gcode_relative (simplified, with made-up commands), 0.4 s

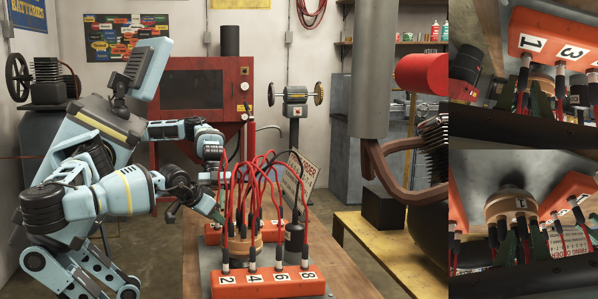R 457 -397 953, 60 36 -71, -51 86 1, 25. L 458 -229 929, 1 -71 -70, 100 1 0, 25. Base. Camera 374 -1489 1407, 9 97 -22, 100 -9 -1

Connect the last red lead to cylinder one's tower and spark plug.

T1 G91 G1 X-24.9 Y-14.6 Z28.4 A0.4 B-0.2 C0.5 S25.3
T2 G91 G1 X-0.8 Y29.5 Z29.4 A-0.5 B0.1 C0.0 S25.4
